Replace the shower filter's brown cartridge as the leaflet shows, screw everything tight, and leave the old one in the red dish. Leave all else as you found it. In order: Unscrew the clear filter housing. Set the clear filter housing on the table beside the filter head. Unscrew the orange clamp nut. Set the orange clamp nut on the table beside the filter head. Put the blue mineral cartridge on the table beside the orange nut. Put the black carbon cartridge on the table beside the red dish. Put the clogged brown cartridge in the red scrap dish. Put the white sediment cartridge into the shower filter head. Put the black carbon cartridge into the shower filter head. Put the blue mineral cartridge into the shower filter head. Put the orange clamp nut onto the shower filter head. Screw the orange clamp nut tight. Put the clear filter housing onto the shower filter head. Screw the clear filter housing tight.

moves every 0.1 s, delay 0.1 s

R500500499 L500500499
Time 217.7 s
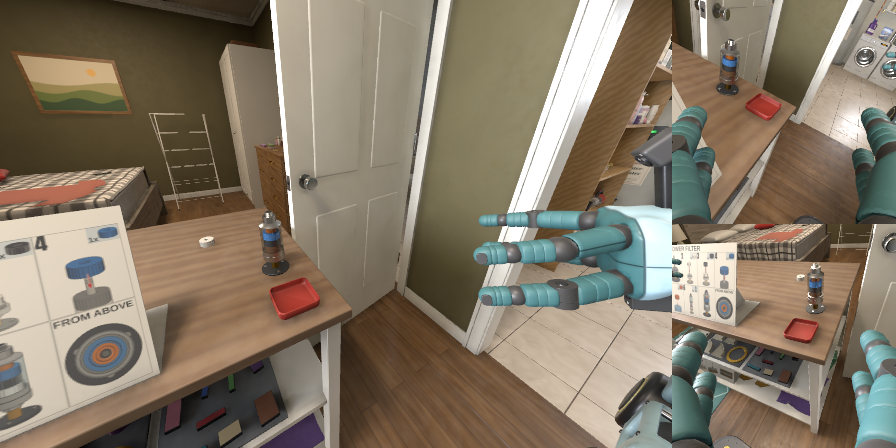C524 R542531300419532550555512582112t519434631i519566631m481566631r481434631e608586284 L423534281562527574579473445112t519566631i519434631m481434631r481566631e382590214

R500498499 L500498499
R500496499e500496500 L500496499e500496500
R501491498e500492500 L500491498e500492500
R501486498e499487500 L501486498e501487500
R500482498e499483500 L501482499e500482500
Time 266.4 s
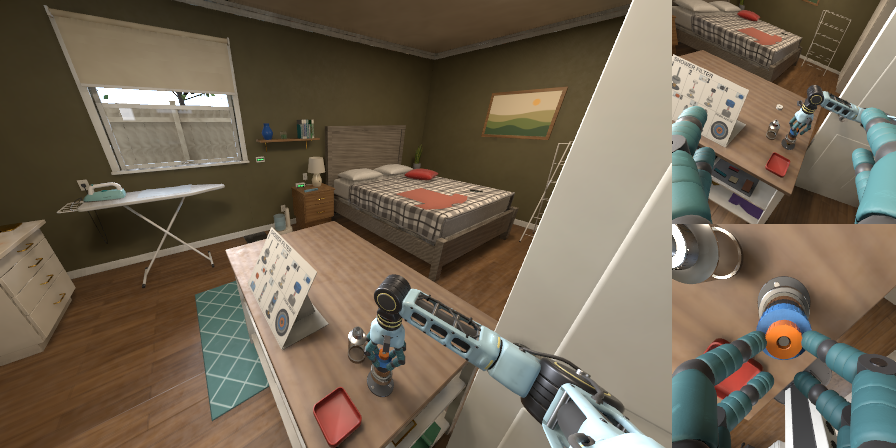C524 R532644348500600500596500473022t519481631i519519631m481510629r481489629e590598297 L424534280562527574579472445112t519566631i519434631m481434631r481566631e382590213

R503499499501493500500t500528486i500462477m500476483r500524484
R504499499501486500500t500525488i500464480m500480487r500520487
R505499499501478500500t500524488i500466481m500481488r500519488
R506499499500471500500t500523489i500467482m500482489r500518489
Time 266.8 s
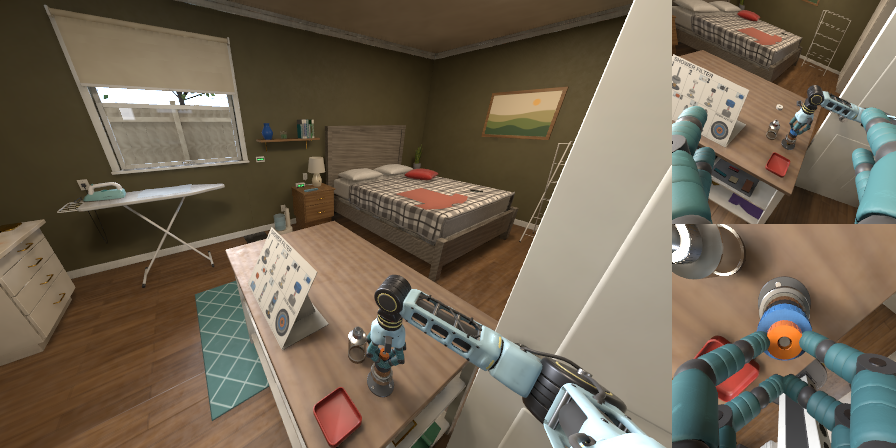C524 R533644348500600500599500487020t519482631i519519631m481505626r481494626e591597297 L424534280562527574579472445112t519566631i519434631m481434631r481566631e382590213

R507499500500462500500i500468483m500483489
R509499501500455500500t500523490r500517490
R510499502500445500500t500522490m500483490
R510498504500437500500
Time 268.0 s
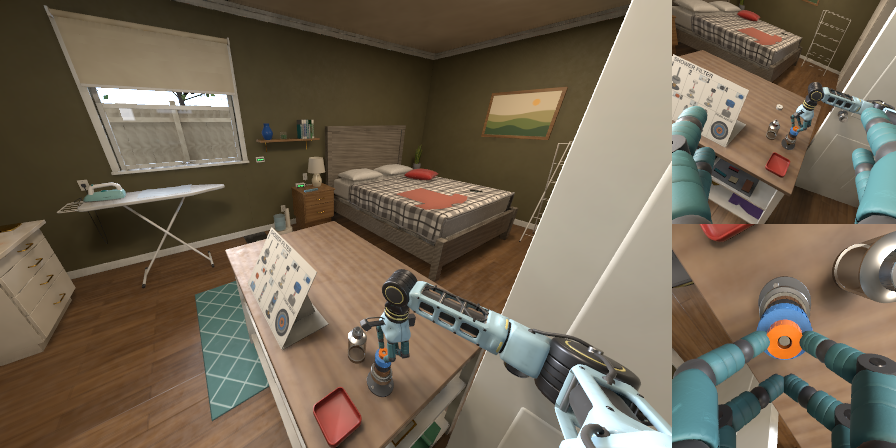C524 R538644354500600500464500593020t519482631i519519631m481505627r481494627e593589301 L423534280562527574579472445112t519566631i519434631m481434631r481566631e382590213

R492499508500429500500
R491499506500429500500
R490498504500429500500
R489498501500429500500e494495507
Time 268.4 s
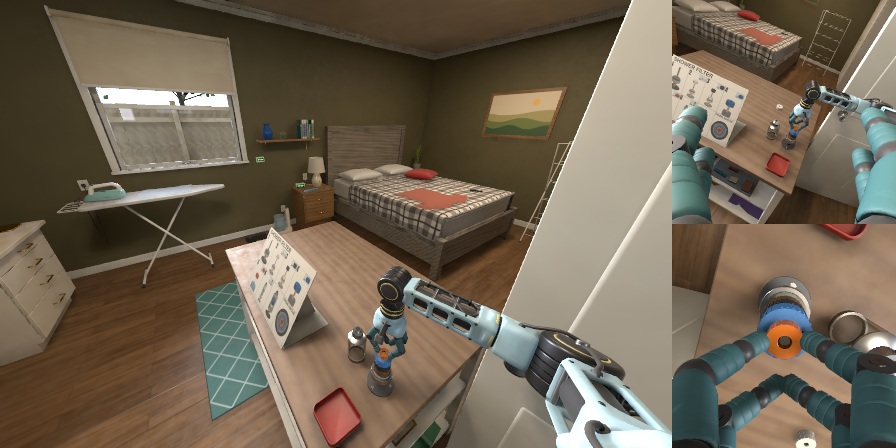C524 R535644356500600500406500534020t519483631i519519631m481505627r481494627e590588304 L423534280562527574579473445112t519566631i519434631m481434631r481566631e382590213

R489499498500428500500
R490499496500428500500
R491498494500429500500
R492498492500429500500
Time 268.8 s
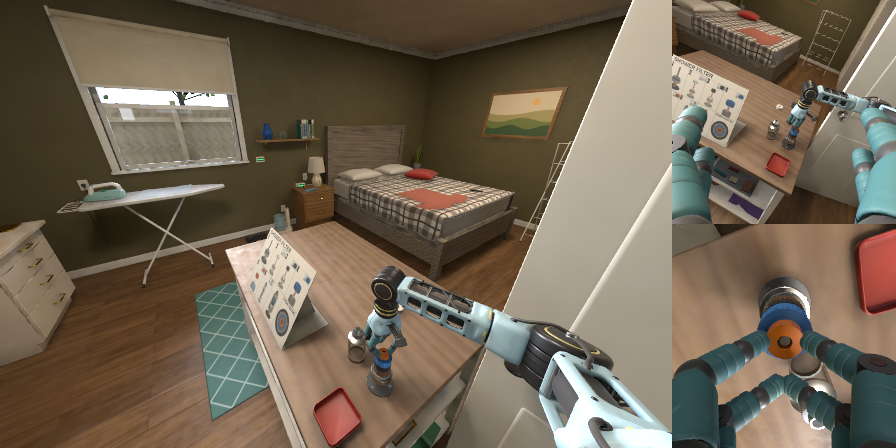C524 R532644356500600500412500452020t519483631i519519631m481505627r481494627e589587305 L424534280562527574579472445112t519566631i519434631m481434631r481566631e382590213

R494499490500429500500
R496499489500428500500
R498499488500428500500
R500498488500430500500
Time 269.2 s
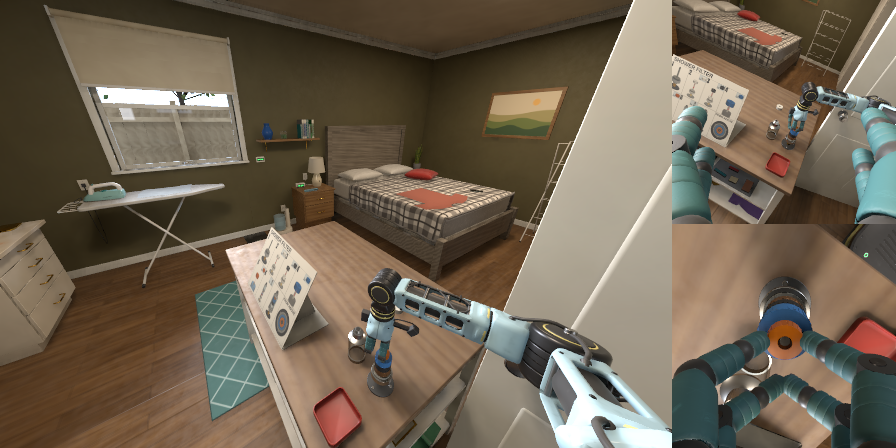C524 R529644353500600500478500402020t519483631i519519631m481505627r481494627e590585305 L424534280562527574579472445112t519566631i519434631m481434631r481566631e382590213

R502499489500437500500
R503499491500447500500
R503499494500465500500
hold
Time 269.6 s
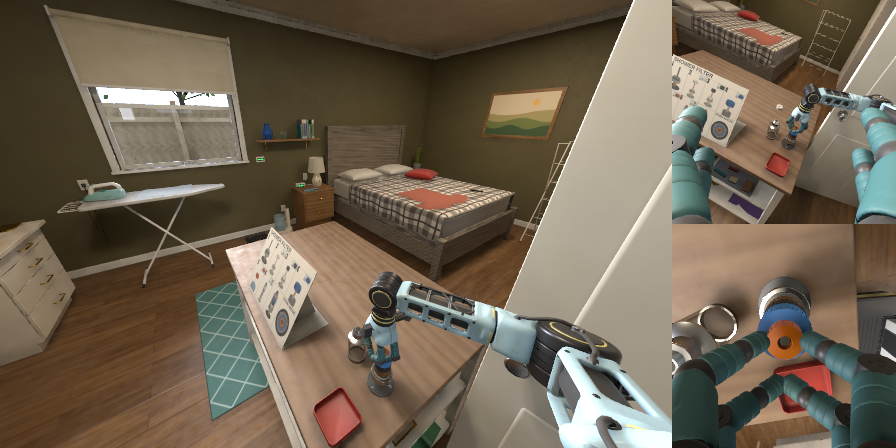C524 R530644350500600500547500412020t519482631i519519631m481505627r481494627e592584305 L424534280562527574579472445112t519566631i519434631m481434631r481566631e382590213

hold
hold
hold
R501499499500502500500t500516494i501475489m500487493r500512493
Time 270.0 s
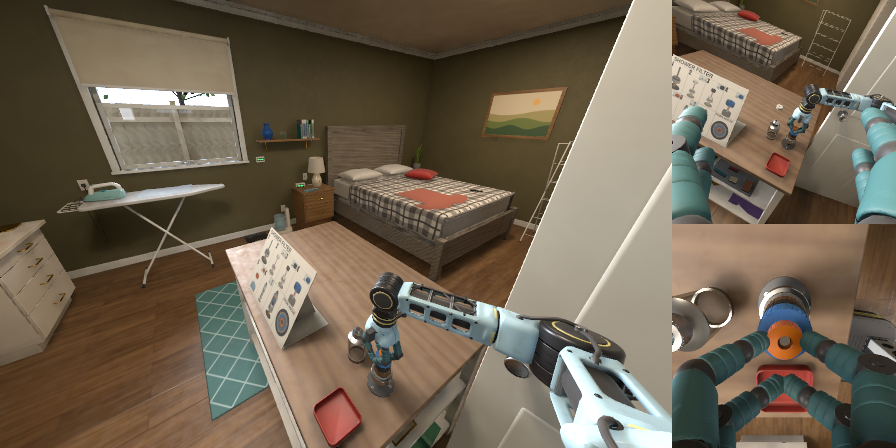C524 R530644350500600500555500417020t519483631i519519631m481505627r481494627e592583304 L424534280562527574579472445112t519566631i519434631m481434631r481566631e382590213

R501499499500506500500t500506498i500491497m500496498r500504498
R500499500500513500500t500499500i500501500m500501500r500499500
R499499502500522500500t500497500i500503500m500503500r500497500
R499499505500539500500t500496500i500505500m500505500r500495500
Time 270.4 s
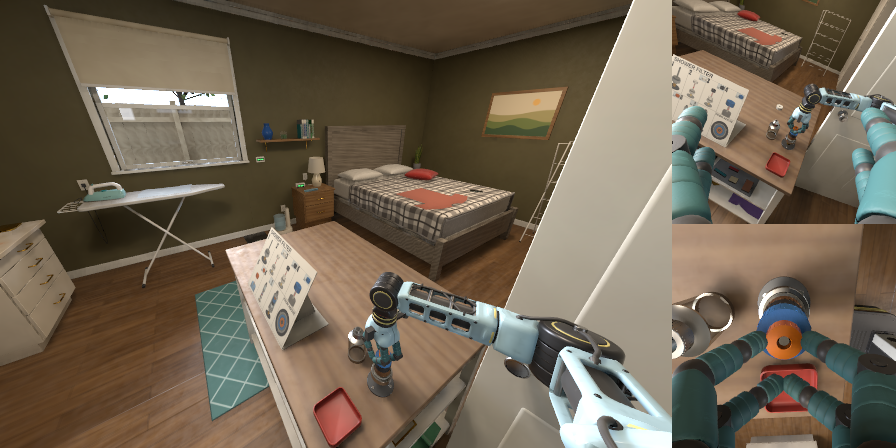C524 R530644350500600500539500408026t519479631i519522631m481507627r481492627e592584305 L424534280562527574579472445112t519566631i519434631m481434631r481566631e382590213

R499499507500555500500t500492500i500509500m500515503r500487503
R500499509500565500500t500492499i500507500m500516503r500485503
R501499510500569500500t500496500i500502500m500514503r500487503e494503503
R503500509500571500500t499500500m500509502r500491502
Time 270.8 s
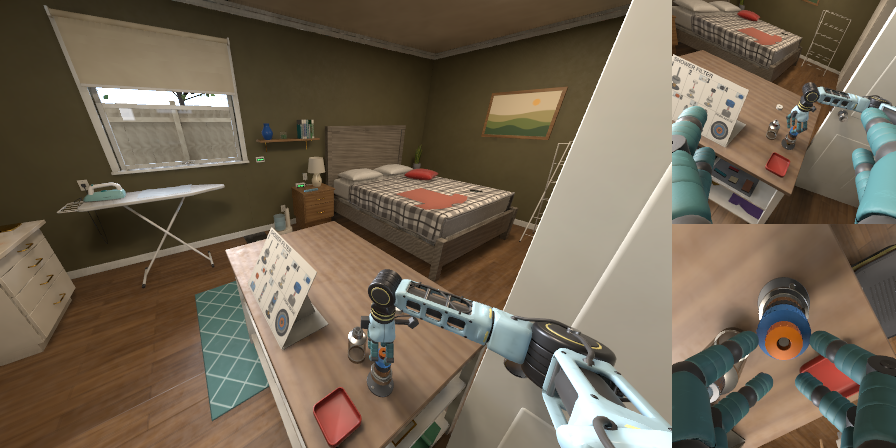C524 R529644353500600500476500403040t519472631i519528631m481521630r481479630e589586305 L424534280562527574579472445112t519566631i519434631m481434631r481566631e382590213

R506499509500571500500t500502500
R508499507500571500500t500501500r500497501
R509499505500571500500m500502500
R510500503500571500500
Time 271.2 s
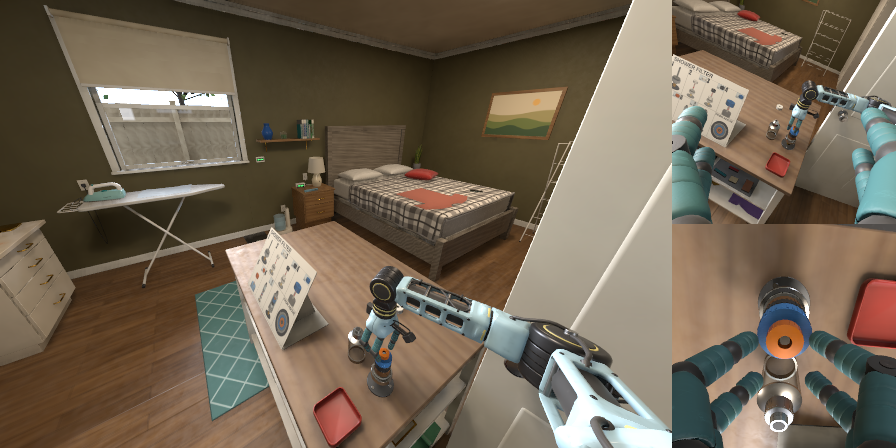C524 R532644356500600500411500454037t519473631i519527631m481526631r481474631e589587305 L424534280562527574579472445112t519566631i519434631m481434631r481566631e382590213

R511500501500571500500m500501500
R512500499500571499500
R511499497500571499500
R511500494500571500500
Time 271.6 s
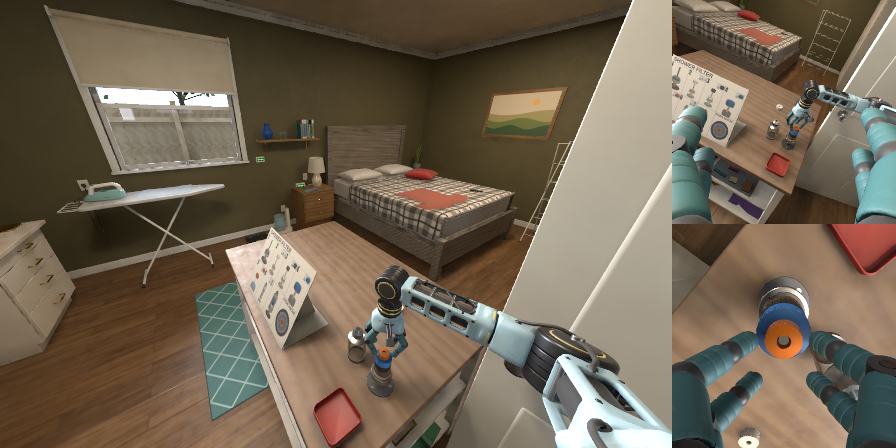C524 R535644356500600500407500536037t519473631i519527631m481526631r481474631e591588303 L424534280562527574579472445112t519566631i519434631m481434631r481566631e382590213

R509499492500571500500
R507499491500571500500
R505499490500571500500
R503500488500571500500e506501494
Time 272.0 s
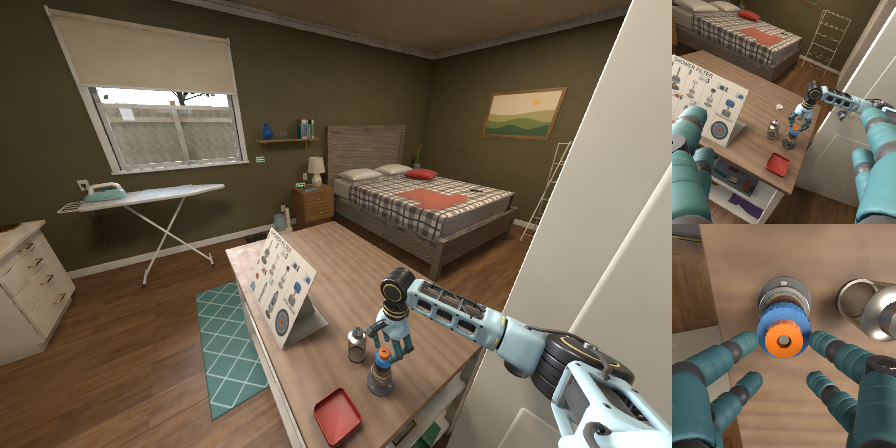C524 R538644354500600500465500594037t519473631i519527631m481526631r481474631e593589301 L424534280562527574579472445112t519566631i519434631m481434631r481566631e382590213

R502500488500571500500
R499500488500571500500
R497499489500571500500
R494499490500571500500
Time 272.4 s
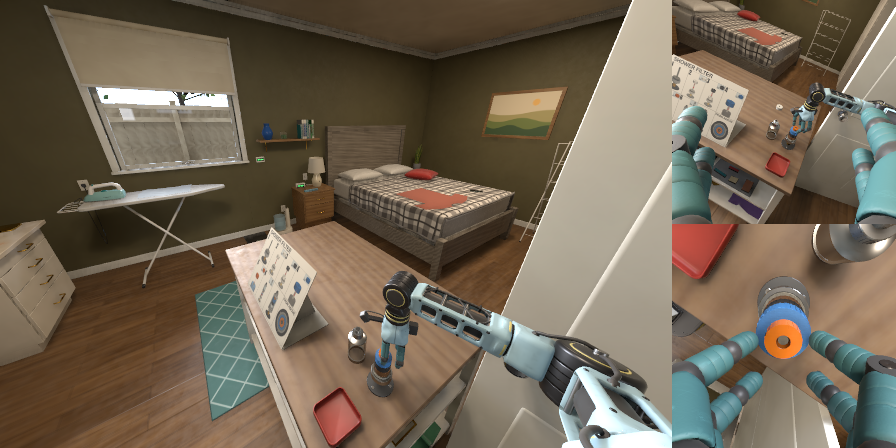C524 R538644350500600500547500588037t519473631i519527631m481526631r481474631e595590299 L423534280562527574579472445112t519566631i519434631m481434631r481566631e382590213

R493499491500570500500
R492500493500563500500
R494500495500553500500
R495500497500535500500
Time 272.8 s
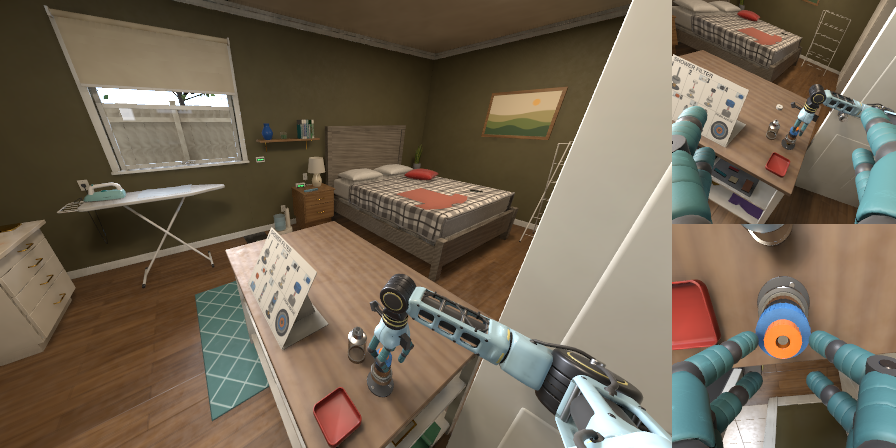C524 R535644348500600500595500532037t519473631i519527631m481526631r481474631e593594298 L423534280562527574579472445112t519566631i519434631m481434631r481566631e382590213

hold
hold
hold
hold
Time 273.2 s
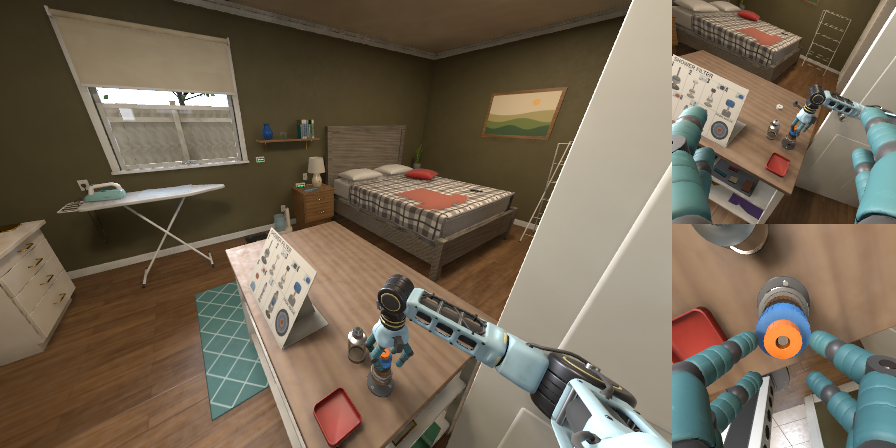C524 R535644348500600500599500517037t519473631i519527631m481526631r481474631e592595297 L423534280562527574579472445112t519566631i519434631m481434631r481566631e382590213

R501499499500498500500t500506500i500495500m500494500r500505500
R501499499500497500500t500510500m500490500
R501499499500495500500t500505500i500495500m500495500r500505500
R501499499500494500500t500505500i500495500m500495500r500505500
R503500500500488500500t500499500i500495500m500497500r500505500
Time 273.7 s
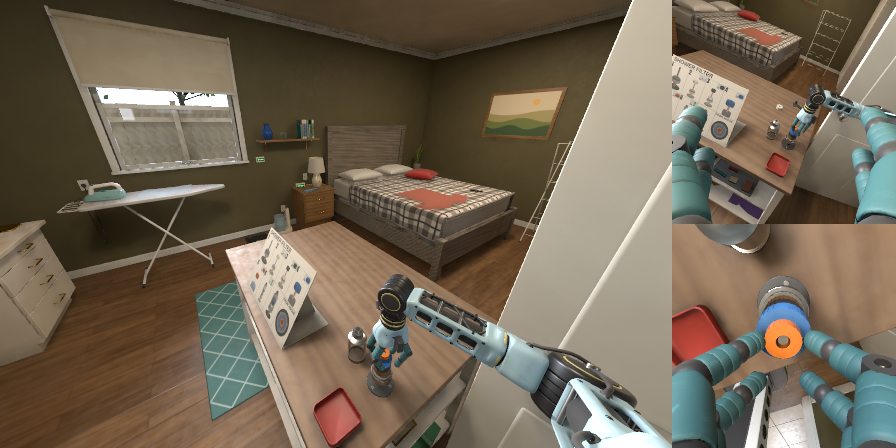C524 R535644348500600500598500521026t519479631i519522631m481520631r481479631e592595298 L424534280562527574579472445112t519566631i519434631m481434631r481566631e382590213

R504500500500478500500t500501500i500499500m500499500r500501500
R506500502500461500500t500512496i500483494m500484494r500516494
R508499504500445500500t500523489i500469484m500470484r500529484
R508499507500434500500t500526487i500463479m500466480r500534480
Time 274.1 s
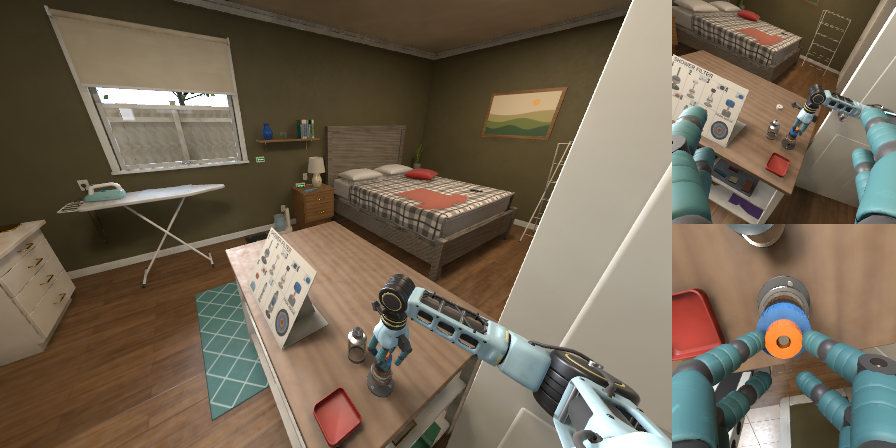C524 R536644348500600500586500550022t519481631i519519631m481512629r481488629e594592298 L423534280562527574579472445112t519566631i519434631m481434631r481566631e382590213

R507499508500429501500t500522489i500468482m500481488r500519488
R506498510501428501500t500519492i500471485m500486492r500515492
R503498511500427501500t500518493i500473487m500488493r500513493
R500498511500428500500t500517493i500474488m500489494r500511494
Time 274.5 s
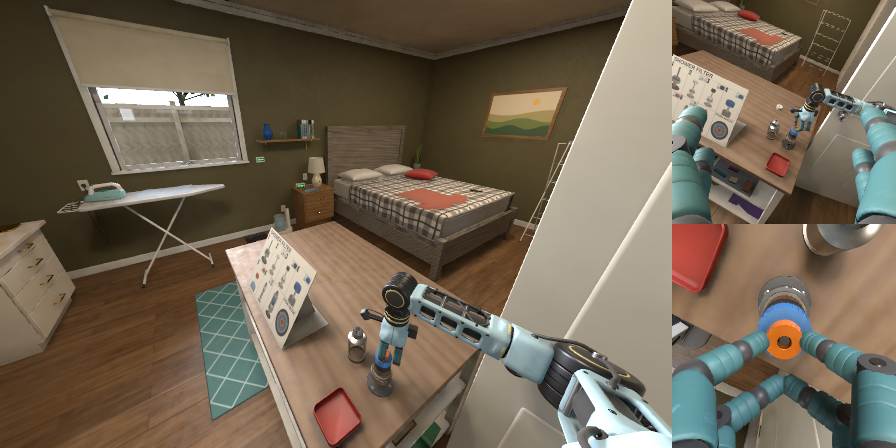C524 R538644351500600500521500598021t519482630i519519631m481505626r481494626e594589299 L423534280562527574579472445112t519566631i519434631m481434631r481566631e382590213

R498498510500428500500t500516493i500475488m500490494r500511494
R496498509501428500500t500516494i500476489m500490495r500510495
R493498508500427501500m500491495r500509495
R492498506500427500500t499515494i500477489
